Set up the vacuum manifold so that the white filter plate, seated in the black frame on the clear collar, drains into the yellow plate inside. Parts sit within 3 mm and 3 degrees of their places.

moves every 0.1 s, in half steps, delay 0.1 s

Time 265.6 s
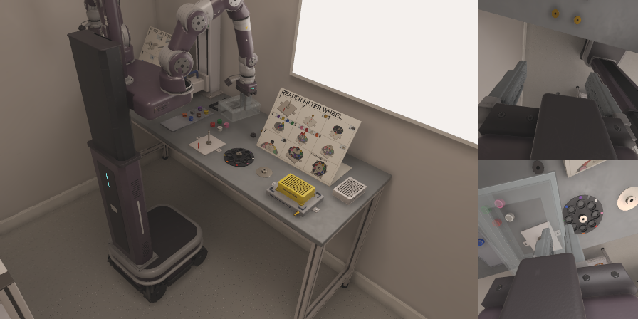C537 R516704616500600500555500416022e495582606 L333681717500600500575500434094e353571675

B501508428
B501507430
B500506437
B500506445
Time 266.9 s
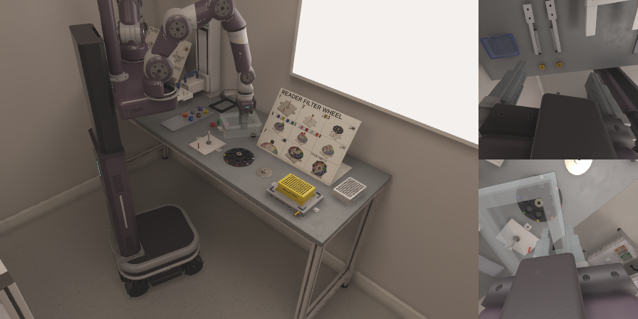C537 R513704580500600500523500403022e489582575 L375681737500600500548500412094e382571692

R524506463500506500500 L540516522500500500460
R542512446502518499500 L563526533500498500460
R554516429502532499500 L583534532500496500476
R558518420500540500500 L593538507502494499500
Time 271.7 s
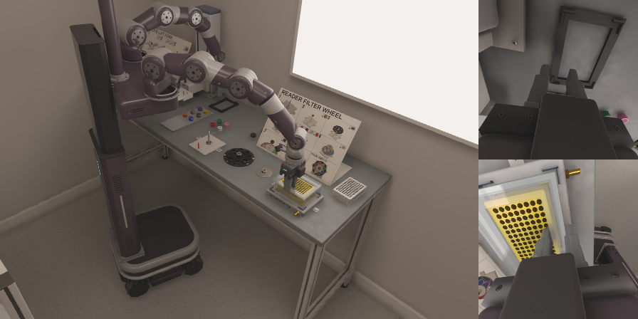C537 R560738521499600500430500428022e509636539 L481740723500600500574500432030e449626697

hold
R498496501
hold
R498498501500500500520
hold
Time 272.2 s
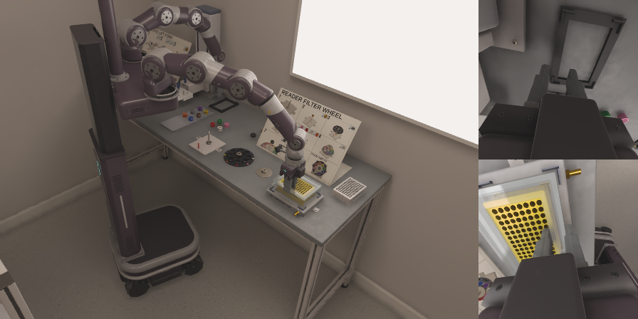C537 R560738521500600500430500428022e509637539 L481740723500600500574500432030e449626697

hold
hold
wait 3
L501512506
L504528513500498500500
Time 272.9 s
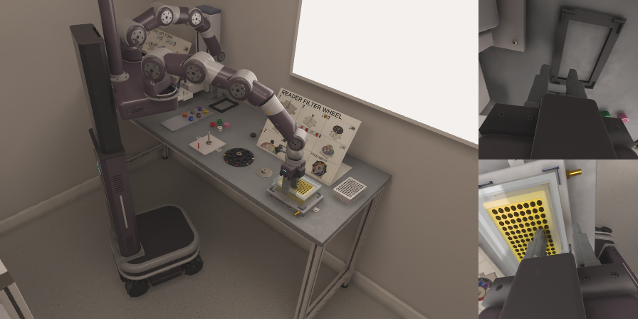C537 R560738521500600500430500428042e509637539 L481740723500600500574500432030e449626697

L505536515
L504536512499496498500
L502532508
L499528503
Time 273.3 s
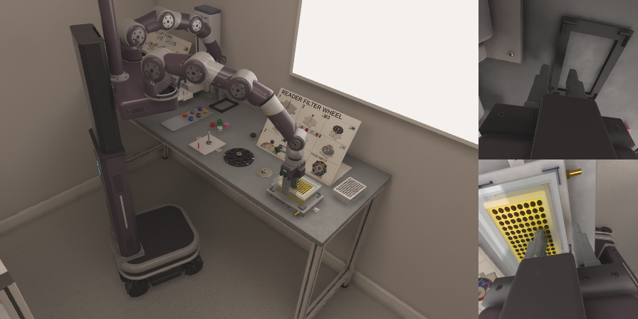C537 R560738521500600500430500428042e509637539 L483747726500600499575500434030e449635698

L498522501502500499500
L498516501
L498508501
hold
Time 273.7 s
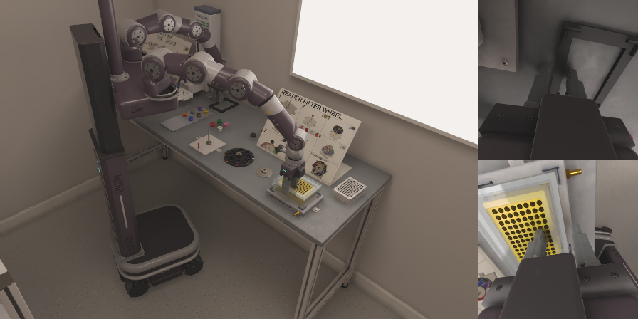C537 R560738521500600500430500428042e509637539 L483753726500600500575500434030e449642698

hold
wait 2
L497498499500500500470
hold
hold
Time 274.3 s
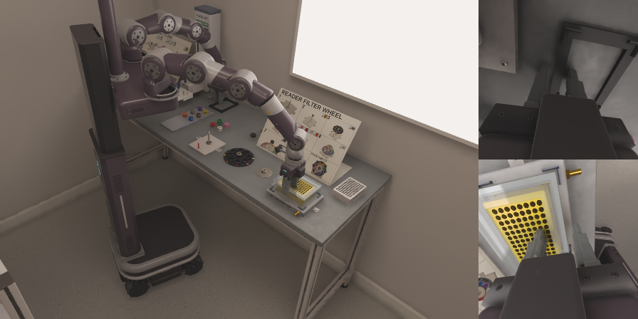C537 R560738521500600500430500428042e509637539 L483753726500600500575500434028e449641698

hold
hold
hold
R496478500 L497480499
R496458500 L496458496
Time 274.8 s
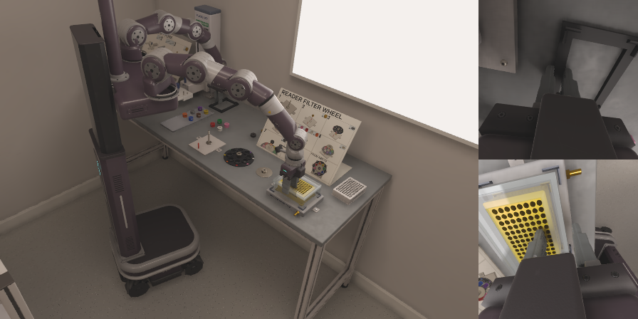C537 R560738521499600500430500428042e509637539 L483753726500600500575500434015e449641698

R497450499 L496432487500502500500
R498454501 L494414474498504501500
R498472501 L495406467498512501500
L495406462498518501500
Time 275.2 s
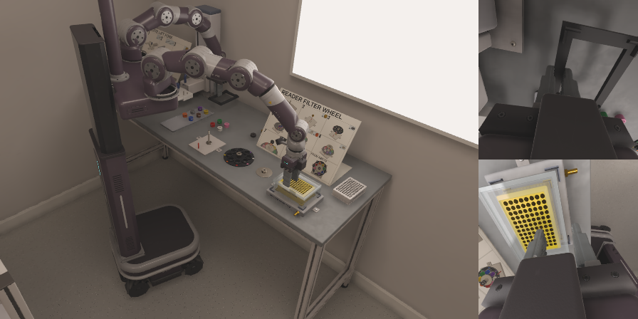C537 R560728521500600500430500428042e509628539 L482737722501600501573500432015e449626697

L494410452498522501500
L492420439498522501500
L491436424498522501500
R496496500 L488454412496524502500
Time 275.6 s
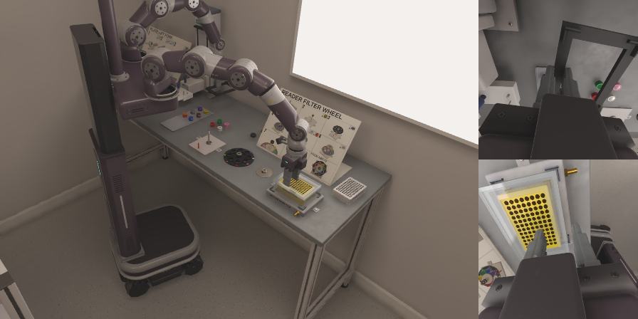C537 R560728521500600500430500428042e509627539 L481719710501600501561500421015e448606689

L487470406498524501500
L487482402498522501500
L488492399498522501500
L488498399498524501500
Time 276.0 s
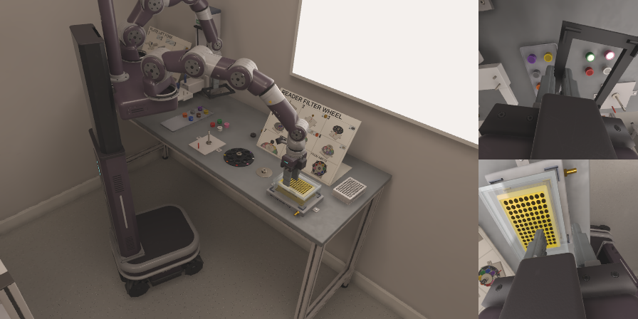C537 R560728521500600500430500428042e509627539 L479713689500600501547501412015e448595677

L487498402498522501500
L487498406496518500500
L490498427496510500500
L490500449498504501500
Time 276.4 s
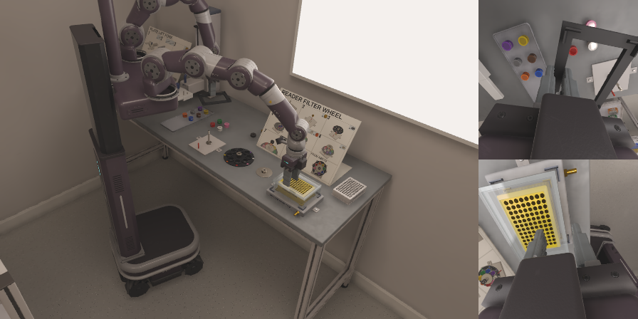C537 R560728521500600500430500428042e509627539 L476713668500600500533500406015e449592664

L494500474
hold
L497498499
hold
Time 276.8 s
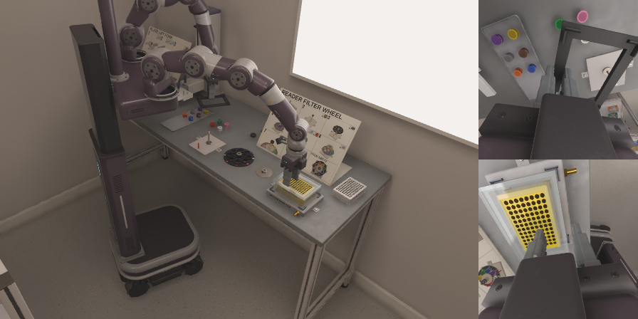C537 R560728521500600500430500428042e509627539 L476713663500600500532500405015e449591659

hold
hold
hold
R497498499 L497498499
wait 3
